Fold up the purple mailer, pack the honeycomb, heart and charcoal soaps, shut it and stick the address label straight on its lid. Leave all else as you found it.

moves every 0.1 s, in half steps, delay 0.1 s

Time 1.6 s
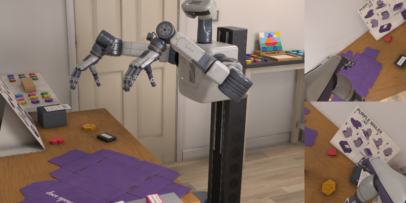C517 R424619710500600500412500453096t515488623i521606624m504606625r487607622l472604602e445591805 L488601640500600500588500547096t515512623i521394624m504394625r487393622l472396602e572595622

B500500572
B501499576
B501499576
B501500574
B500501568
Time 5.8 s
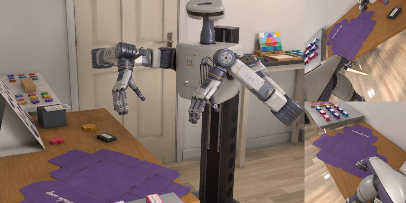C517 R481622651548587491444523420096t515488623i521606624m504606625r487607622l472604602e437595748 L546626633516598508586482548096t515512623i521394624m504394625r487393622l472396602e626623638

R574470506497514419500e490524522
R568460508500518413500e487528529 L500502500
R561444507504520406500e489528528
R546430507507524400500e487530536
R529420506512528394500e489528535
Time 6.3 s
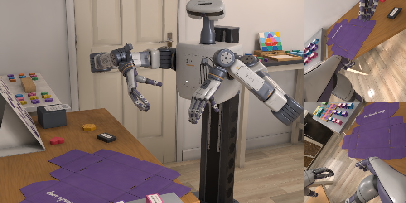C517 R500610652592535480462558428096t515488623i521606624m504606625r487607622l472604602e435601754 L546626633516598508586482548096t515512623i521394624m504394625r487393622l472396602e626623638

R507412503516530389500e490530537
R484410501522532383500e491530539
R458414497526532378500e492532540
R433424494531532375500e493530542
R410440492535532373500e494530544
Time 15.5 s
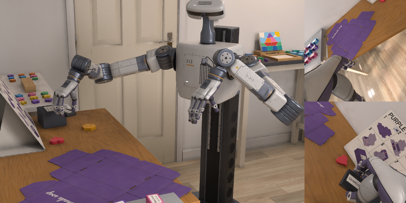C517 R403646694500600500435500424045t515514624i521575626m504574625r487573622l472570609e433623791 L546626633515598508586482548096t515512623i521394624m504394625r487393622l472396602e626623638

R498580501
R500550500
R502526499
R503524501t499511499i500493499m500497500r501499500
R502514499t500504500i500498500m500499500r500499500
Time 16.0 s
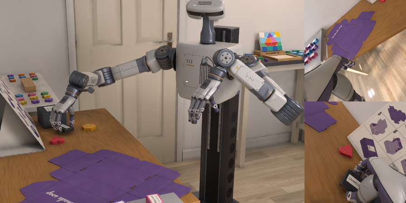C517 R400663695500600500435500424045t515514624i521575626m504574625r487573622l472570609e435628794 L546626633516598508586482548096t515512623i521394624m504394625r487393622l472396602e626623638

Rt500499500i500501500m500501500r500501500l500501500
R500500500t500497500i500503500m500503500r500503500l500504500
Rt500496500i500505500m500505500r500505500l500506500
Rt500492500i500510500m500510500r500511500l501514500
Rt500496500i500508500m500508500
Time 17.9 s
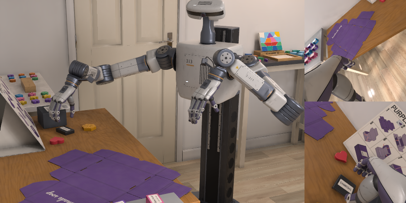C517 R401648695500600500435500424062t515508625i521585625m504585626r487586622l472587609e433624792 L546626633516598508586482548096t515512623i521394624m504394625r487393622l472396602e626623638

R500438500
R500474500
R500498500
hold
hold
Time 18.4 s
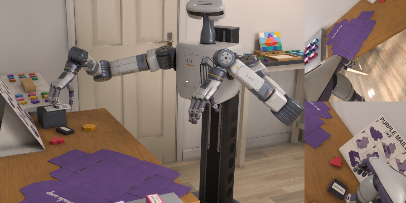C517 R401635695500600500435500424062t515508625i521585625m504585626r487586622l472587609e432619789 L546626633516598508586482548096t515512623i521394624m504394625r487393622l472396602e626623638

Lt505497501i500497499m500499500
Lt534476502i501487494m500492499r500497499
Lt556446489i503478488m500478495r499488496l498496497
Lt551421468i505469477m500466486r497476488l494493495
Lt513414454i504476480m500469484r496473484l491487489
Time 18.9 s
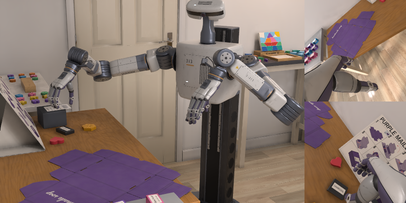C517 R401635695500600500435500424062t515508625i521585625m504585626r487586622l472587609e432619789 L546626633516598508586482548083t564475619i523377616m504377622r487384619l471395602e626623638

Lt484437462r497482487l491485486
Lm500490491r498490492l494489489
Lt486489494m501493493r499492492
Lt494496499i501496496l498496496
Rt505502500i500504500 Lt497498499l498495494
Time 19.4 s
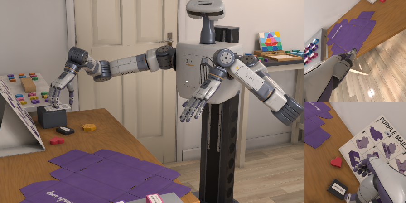C517 R401635695500600500435500424062t515508625i521585625m504585626r487586622l472587609e431619789 L546626633516598508586482548029t558398575i526361602m504347603r483357600l462382591e626623638

Rt531519498i501516498m500511501r500505500l500501500 Lt498499500i501497496l499496495
Rt551543486i503536490m500533498r499515499l497508497 Li500497496
Rt548564468i504546479m500553486r497535493l493518492
Rt516571456i504535478m501548481r496550479l491525485
Rt487555463i502520484m501528483r496539478l491526480
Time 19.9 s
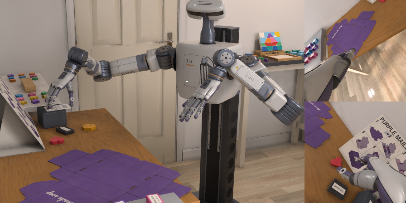C517 R401635695500600500435500424054t574561603i525629610m504631619r485614618l467601604e431619789 L546626633516598508586482548029t555396575i526359600m505346602r483355598l461380589e626623638

Rt480529481i501509491m501511491
Rt489510494i501504495m500507493r499507493
Rt495503499i500502497l500502497
R508502479500498500500i500503497r500501499l500502497 L488506481499498503500e502492499
R523508441500496500500t498501500l500500499 L468516447498492504500e497486495
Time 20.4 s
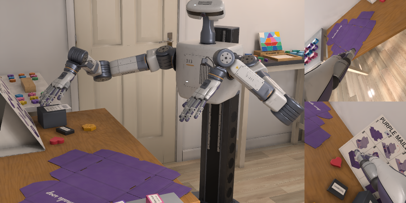C517 R401635695500600500435500424029t556603575i526641600m504653603r482645597l460623586e431619789 L546626633515598508586482548029t555396575i526359600m505346602r483355598l461380589e626623638

R538514409500494500500t500501499i501503497 L449524416496484505500
R543518394500494500500i501502498 L440528403496482505500
R541516395500494500500t501500499 L439528404496482505500
R542514397500492500500 L439526404494482506500
R542514397500492500500t499500500 L441526405494482506500
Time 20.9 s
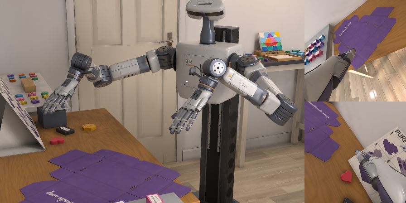C517 R409638673500600500439500421030t556604574i527645596m504653602r482645598l460622585e433622771 L534632613511599508579486559029t555396575i526359600m505346602r483355598l461380589e619622636

R542516397498492501500t499500500i500499500 L440528403494482506500
R541518395498494501500 L439530401494482506500
R542520397500494500500i500499501 L438532402493482507500
R542522397500494500500e540488412 L439534404493482507500
R540526400498494501500e541486418 L440536406493482504500
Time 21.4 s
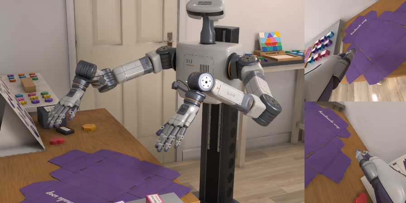C517 R420643648501600501444501417029t555604574i527644596m504653602r482645597l460622585e440622748 L519639590506600505570492571029t555396575i526359600m505346602r483355598l461380589e604623635

R536534403498492501500 L441546407493482504500
R532548407498492501500 L442558413493482507500
R520570429498494501500 L454580432493482507500
R505594459498494501500 L467602457494482506500
R494590487 L481594481495486503500
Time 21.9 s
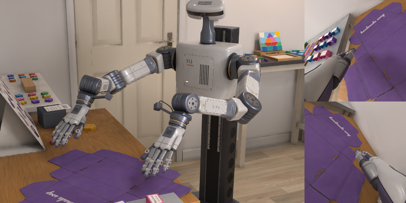C517 R427654627500600500449500414029t555604574i527643597m504653602r482645597l460622585e452620729 L506654569501600502559498581029t555396575i526359600m505346602r483355598l461380589e585621637

R494554499500496500500 L490556495
hold
hold
hold
R498516501 L501516502
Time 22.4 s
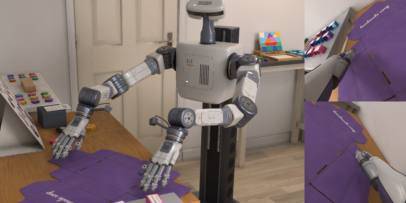C517 R427663626500600500451500413029t555604574i527643597m504653602r482645597l460622585e455624728 L505663568500600500555500583029t555396575i526359600m505346602r483355598l461380589e582626639

R498530501 L501530502
R501538502 L501538502
R502530499 L500532500
R501530502 L500528500
R502524503 L502526503
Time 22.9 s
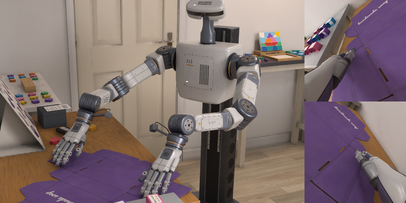C517 R427670626500600500451500413029t555604574i527643597m504653602r482645597l460622585e455627728 L505670568500600500555500583029t555396575i526359600m505346602r483355598l461380589e582628640

R514516515 L508516514500506500500
R525506529503500498500 L516506526501512497500i501498498
R528500542m500499501 L522502529503518493500i501499498m500501501
R525498548507498496500e472514543 L526500526505522492500
R524498554507498496500e470510547 L528498523505526492500i501499498m500502502
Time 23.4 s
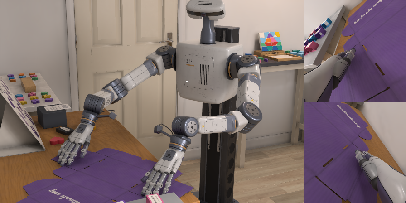C517 R431672632500600501451501413030t555604574i527644596m504655600r482645597l460622585e453631734 L508672572502600500562499579031t555396575i526357597m504345600r483355597l461380589e588632640

R524496558509498495500m501497503 L529498524505528492500i502499498
R527496563509498495500m501497504 L529498524505528492500
R528494569509498495500i499499501m501496504 L527496525505530490500i502499497m501502502
R529496574509496495500m501496504 L526496524505532490500
R528494577510496496500m500496505 L523496526505534490500i501499497m501503503
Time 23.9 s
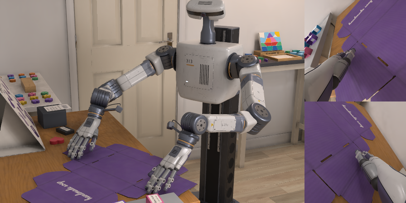C517 R438670647503600506453507412030t555604574i527643597m505655600r482645597l460622585e446635746 L514670578508600501578493562030t555396575i527357597m504346600r483355598l461380589e596633639

R529496578510498494500m500496504 L520496525505534490500i501498496
R530494580510498494500m500496505 L517496525505536490500i501498495
R530496583510498494500 L515494524505536490500i501497494m502503504
R530496583510496494500m500496505 L512494523504536488500i500496493
R530494580512498493500e482494555 L509494523504536488500i500496494m503503504
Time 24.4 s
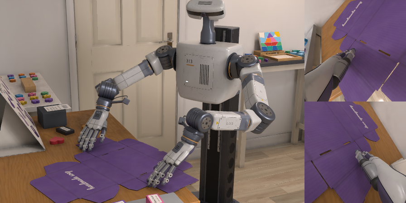C517 R445669667506599512455513412030t555604574i526643597m505655601r482645597l460622585e441637761 L519669584515599500592486538031t555396575i528356596m503346601r483355598l461380589e599632638

R531494582512498493500m500495505e484490554 L506494522504536488500i499498498
R530496580511498495500 L502496522505534490500
R530496580511496495500m500495505 L500496523507534489500m503504504
R530498576510496494500m500495505 L497496523504532488500i500501501
R528496572510498494500 L496496521504532488500i500502502m504504504
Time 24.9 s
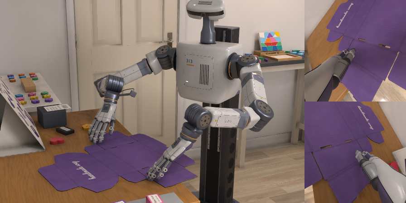C517 R453666687508598519458521412029t555604574i526643597m504654601r482645597l460622585e437636776 L520666589521598498597479510031t555396575i527354594m503346601r483355598l461380589e597629637

R527498568510498494500m500495506 L494498520504530488500i500502503
R525498564510498494500m500494507 L493498519504530488500
R524498558510498494500 L491500520503528489500i500501501m504504505
R522498555510498494500m501494507 L490500518504526491500
R519500547 L490502518504522491500m505504504
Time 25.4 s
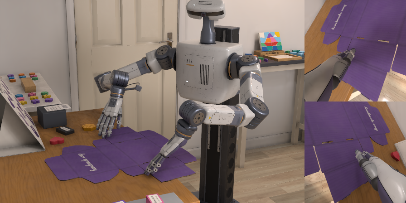C517 R459665703511596524460526412029t555604574i526643597m504654601r482645597l460622585e436633788 L519664593526596494595473487030t555396575i527357598m503346601r483355598l461380588e593626637

R517502539509498495500 L491502515502518492500i500501500m505504504
R510502524 L495504510502512492500i500501500
Rm502494506 Li500497496
L499506503501504494500
hold
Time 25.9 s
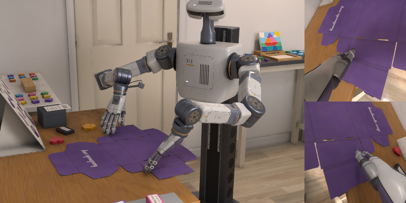C517 R462664710512596527461529413030t555604574i526643597m504654601r482645597l460622585e436632793 L517664595528596493593471478027t555396575i526361602m504347602r483355598l461379588e589625637

Rm502493507 Lm505503503
R500488500 L501490502
R499456498 L501458502
R499444498m502494507 L500444500
R499460498m500503498 L500460500m498498498
Rm499505495 L500488500m496497497
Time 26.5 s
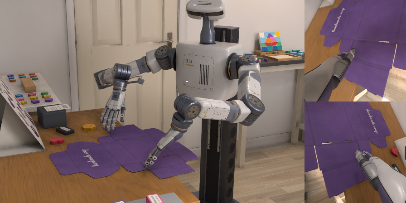C517 R462658710512595528461530413026t555604574i526643597m506648608r482645597l460622585e435630791 L517658595529595493592470477027t555396575i526360601m509350605r483355598l461379588e588622636

R501500497m499505495
hold
hold
hold
R501500497 L503500501 B500500499
R501500494 L508500498500498500500 B500500497
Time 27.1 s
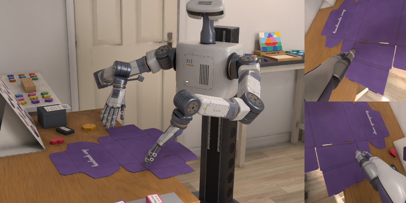C517 R462656710513595528461531413029t555604574i526643597m505654602r482645597l460622585e435629790 L517656595530595493592469476028t555396575i526360601m505347602r483355598l461379588e588621636

R504500491500498500500 L516500495e521496496 B500500494
R508500486500496500500 L524500493500496500500e525498494 B500500491
R511500479500494500500 L531500490500494500500 B500500487
R513500476500494500500 L538502489500492500500 B500500484
R514500473500492500500 L544500487500492500500 B500500482
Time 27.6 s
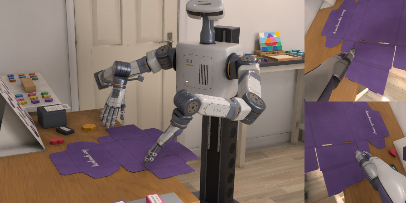C517 R462656710513595528461531413029t555604574i526643597m505654602r482645597l460622585e435630790 L517656595530595493592469477028t555396575i526360601m505347602r483355598l461379588e589621635

R516500469500492500500 L550500486500492500500 B500500481
R517500466500492500500 L553500484500492500500 B500500479
R520500464500490500500 L555502483500490500500 B500500477
R520502464500490500500 L557500482500490500500 B500500476
R519500462500490500500 L558500483500490500500 B500500477
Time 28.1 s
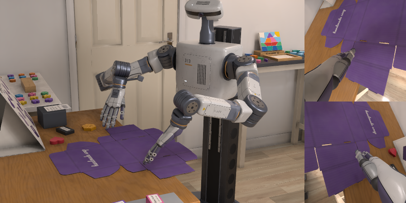C517 R462656710513595528461531413029t555604574i526643597m505654602r482645597l460622585e438632790 L517656595530595492592469477028t555396575i526360601m505347602r483355598l461379588e590623632

R519500462500490500500 L558500483500490500500 B500500477
R520500464500490500500 L558500483500490500500 B500500477
R518500468498492501500 L553500484500492500500 B500500479
R516500469498492501500 L549500484500492500500 B500500481
R514500473500492500500e499496472 L544502487500492500500 B500500483
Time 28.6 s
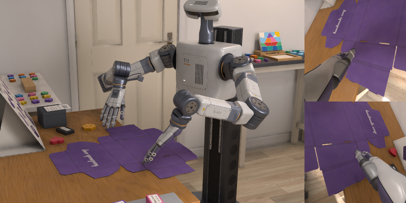C517 R462656710513595528461531413029t555604574i526643597m505654602r482645597l460622585e440634791 L517656595530595492592469477028t555396575i526360601m505347602r483355598l461379588e591624630

R513500476500494500500 L536500490500494500500 B500500485
R509500480500496500500 L530500491502496499500 B500500487
R508500486500496500500 L522500494502496499500 B500500491
R505500492 L515500493 B500500494
R502500496
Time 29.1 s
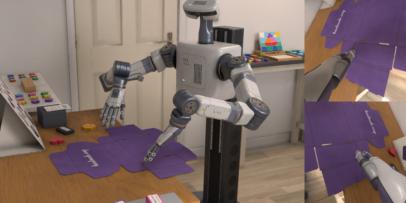C517 R462656710513595528461531413029t555604574i526643597m505654602r482645597l460622585e442633791 L517656596530595493592469476028t555396575i526360601m505347602r483355598l461379588e591624629

L502500499
hold
hold
R473508498489488502500 L540498515499500498500
R445516494478476502500 L581494528
R424522495473470502500 L607492537498498497500
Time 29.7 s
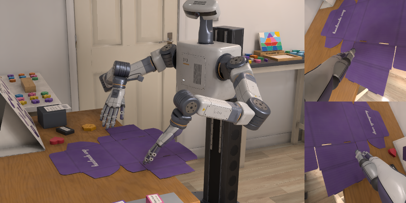C517 R460657710512596527463529412029t555604574i526643597m505654602r482645597l460622585e442634793 L519656596530595493592469476028t555396575i526360601m505347602r483355598l461379588e594624629

R424520495472470503500 L604496539
R420524493472470503500 L597512536500498496500
R418526489472470503500 L588528533
R419526486472470503500 L557534521
R421528485472470503500 L524534509
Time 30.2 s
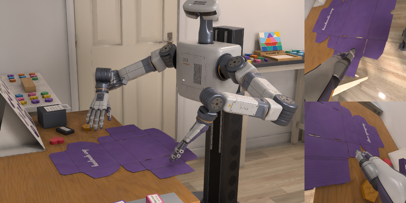C517 R441662707506600506487507401029t555604574i526643597m505654602r482645597l460622585e444636807 L543657605533594491591466478028t555396575i526360601m505347602r483355598l461379588e621621633

R419532482472470503500 L503532501502500499500
R420538481472470503500 L497530499
R430550482473470505500 L499520498
R446558481473472505500
R480544463480480503500 Lm499499500
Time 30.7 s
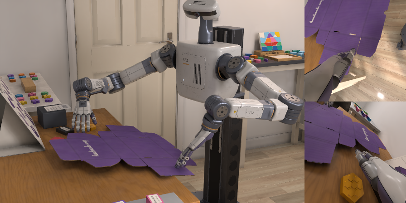C517 R422671702505599484512483402029t555604574i526643597m505654602r482645597l460622585e446641807 L546664606533594492591466478028t555396575i526360601m505347602r483355598l461379588e625621634

R510522440489490502500 L500502500
R530504423494496501500
R535504420496498500500 Lm499499499
R535504420494496499500 Lm499499498
R533504421
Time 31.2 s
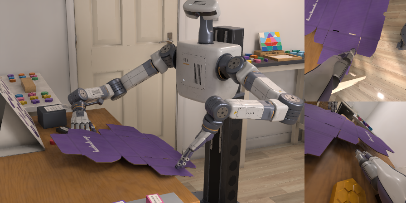C517 R424677688506596474522473406029t555604574i526643597m505654602r482645597l460622585e448646795 L546665606533594492591466477028t555396575i526360601m505346602r483355598l461379588e625621634

R533502421494498499500
R532504426494498499500e509500445 L498496501500498500500
R522502451 L494472513500492507500
L488448531499484514500
Rm499500499 L472448557500480519500m500497496
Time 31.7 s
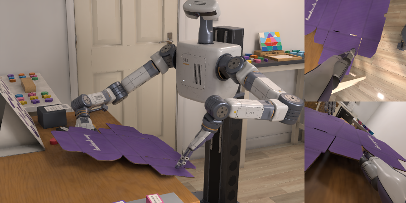C517 R432678670508595471523469408029t555604574i526643597m505654602r482645597l460622585e451647781 L546663607531595493592468479027t555396575i526360601m504348604r483355598l461379588e626621634

L454466578498478520500m501497496
L440488589501480521500e507498503
R499500498i501501499m500500499 L433498590501480521500e500504500
R499500498m500500499 L434504592501480521500e487518498
Rm500500499 L432506596499478522500
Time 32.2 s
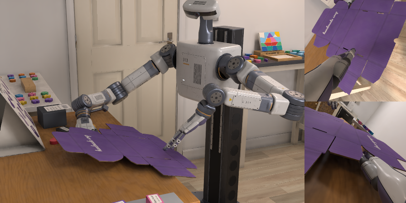C517 R432677670508595470523469408028t555604574i526643597m504650606r482645597l460622585e451646780 L534656624516599496599483496027t555396575i526359601m505348605r483355598l461379588e629618635

Rm500504495 L429510595499478522500
L428514593501480521500
L426520590502480522500
Ri500499501m500504495 L424526587502480522500
L422544579499478522500
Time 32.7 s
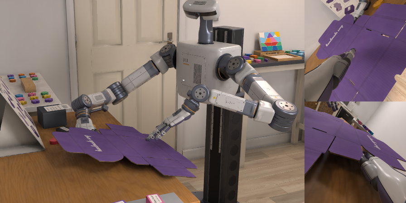C517 R432677670508595470523469408028t555604574i527644596m504650607r482645597l460622585e451646780 L516659647499600497599501513027t555396575i526359601m505348605r483355598l461379588e619630635

L425562565500480519500
Ri499500500 L450570538498486513500
L481566514
L503552501
Rt499500500 L509540499m500500499
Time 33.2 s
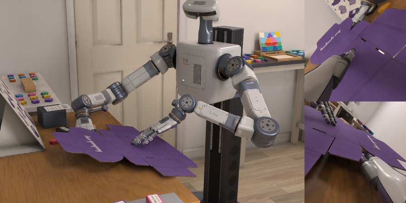C517 R431678670508595470523469408027t555604574i526643597m504650607r482645597l460622585e451646780 L501672660487599496595514527028t555396575i526359601m504347603r483355598l461379588e607648641

L512538500m500504504
L512540500i501502502m500505505
Rt502500500i501501499 L512534500i501499498m500505505
Rt503500500 L510528501i501500499m501506506
Rt501500500 Li501503503m501506506r500502502
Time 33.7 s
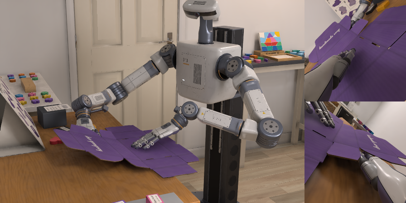C517 R432678670508595470523469408027t554604574i526643597m504650607r482645597l460622585e451647780 L502677660482598494595519526032t555396575i526356596m504343598r482353596l461379588e612649643

R499496498500500500500t501500500 Li502501500m501507506r500503503
Rt502500499 Li502504503r500504504
Li502502500m501507506
Rt500500499 Li502504502m501506505r500503504
Rt501500499 Li502502500m501507507
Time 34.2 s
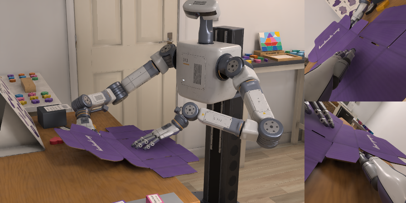C517 R431677670507595470523469408028t556604575i527643597m504650606r482645597l460622585e451647780 L502677661481598494595519526033t555396575i526354594m504342595r482353594l461379588e612649643

R502484492497498499500 Li502505504m501508509
R502460480494494499500 Li502503504m501509511r500506507l500500499
R505438474494486499500 Li502504505m500509512r500507508
R509428476500474500500i499501499 Lm501510513r500507508l500501500
R518430487506468501500i499500500 L505522497506502487500i501504506m501511514r500509511l499497496
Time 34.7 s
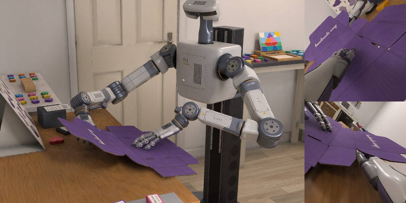C517 R432671667509594468527466410029t556603575i527644597m504650606r482645597l460622585e450644777 L502677661481598493594520526034t555396575i527354592m504341593r482351592l461380589e612649643

R531434497508468502500 Li501504506m501512515r500509511
R543444509511476503500t497503497i500499501 Li501505506r500508510
R554452519511484503500 Li501505506m501513516r500509511
R560462524511490503500t496504496 Li500506507
R565468526514496503500t496504496 Li500506507m502514517
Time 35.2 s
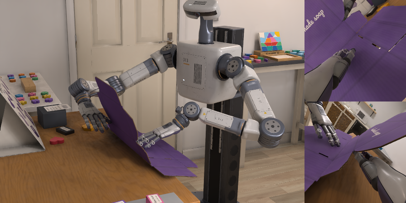C517 R440658669512596476548474416030t558601577i526643597m504650606r482645597l460622585e447637772 L502676661478597493594523526033t555396575i527355594m503341594r482352594l461380589e613649643

R571476527517498504500t498504495 Li501504505m502515517r501510511
R573484528520500506500e488484519 Li501504505m503516518r502511511
R572498529521500508500t501503494 Li500504505m503517518r502510510
R566516535521500511500t501502496 Lm501515514r501508507
R558534533517498508500t501501498 Li499501502r501506505
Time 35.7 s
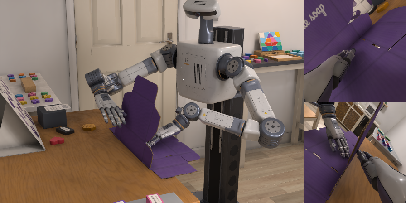C517 R456653676506599489551488415025t551606573i526643597m504650606r482645597l460622585e445634777 L503677661479598493594522525029t555396575i528358599m505347603r483358600l461380588e613649644

R551548525514496508500t503500499 Li499501501m501514513
R537546517510496505500t503499500 Lm501513512
R519530507507498503500t503498501 Li499499498r501504503
R490498495499500498500t503498502i501500500 Li499500500m501512512r500503503
R461470479492502495500 Li499500500m500512511
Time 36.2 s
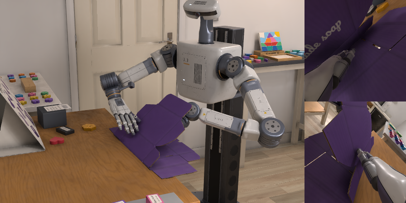C517 R467660683500600499552499415025t554607570i525644596m504650606r482645597l460622585e445636779 L503677661479598493594521525028t555396575i528358599m505348603r483358600l461379588e613649643

R434456465485502491500t504497502i502499501 Li499500500r501503503
R417464457481502488500t503497503 Lm500512512r501503504
R411488454477500486500t502497503 Li499500500m500513512
R408510453477500486500t501498503 Lr501503504
R409528455479504489500 L499522494
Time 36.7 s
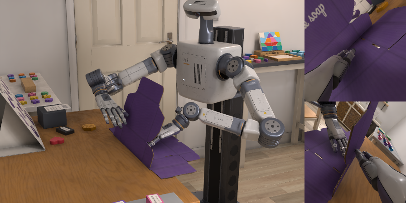C517 R453653675508599487551485415028t557603574i527643597m504650606r482645597l460622585e445635776 L503677661480598494594521525030t555396575i527357597m505346601r482356599l460379588e613649643

R411540458483510492500 L491522494r501503503
R419554468488516496500t499501500 L485498491
R427568481494522499500t498501499 L479454489
R448562492498520501500 L482436490m500512512r500501501
R471536499t500501499 L490452495i501499499r499497497
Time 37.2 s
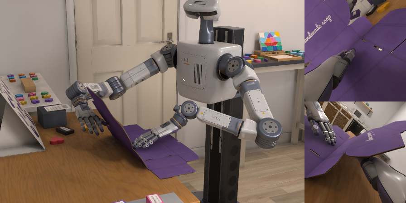C517 R434663666513596474541471414029t557603575i527643597m504650606r482645597l460622585e449638770 L500674660482598495595519526026t555396575i526357597m505354609r483359601l460379588e609649642

Rt498501500 Lm499494494r499497496
Lm499491492r499497497
Rt499500500 Lm500491492
Lm500493493
hold
